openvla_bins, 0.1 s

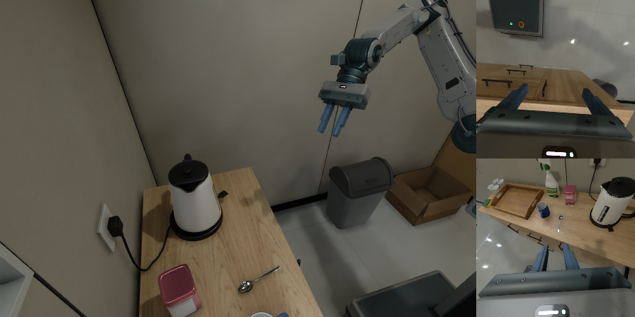R 233 -74 634, -38 92 4, -68 -31 66, 29. L 462 499 222, 5 78 63, 26 60 -76, 110. Camera 701, -4 -78 -63

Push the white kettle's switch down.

118 141 128 118 125 133 0 128 128 128 128 128 128 255
